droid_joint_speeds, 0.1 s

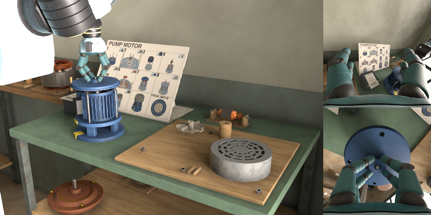R joints 116 8 -119 101 -66 63 -38, 398 15 200, 0 -1 -100, 47 -88 0, 11, tips 20 -12 129, 19 15 130, -19 19 130, -19 -18 130. L joints -1 22 55 127 -81 85 -108, 412 367 403, 80 -60 -7, -55 -77 32, 112, tips 19 66 131, 19 -66 131, -19 -66 131, -19 66 131. Torso joints 773. Base. Camera -441 -784 472, 80 51 -32, 54 -84 -1

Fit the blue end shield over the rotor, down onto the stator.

[0.05, 0.02, -0.03, 0.09, -0.05, -0.09, 0.23, 1.00, 0.000, 0.000, 0.000, 0.000, 0.000, 0.000, 0.000, 0.000, 0.000, 0.000, 0.000, 0.000, 0.00, -0.01, 0.01, 0.01, 0.01, 0.00, 0.00, 0.00, 0.000, 0.000, 0.000, 0.000, 0.000, 0.000, 0.000, 0.000, 0.000, 0.000, 0.000, 0.000, 0.001, 0.000, 0.000, 0.00]
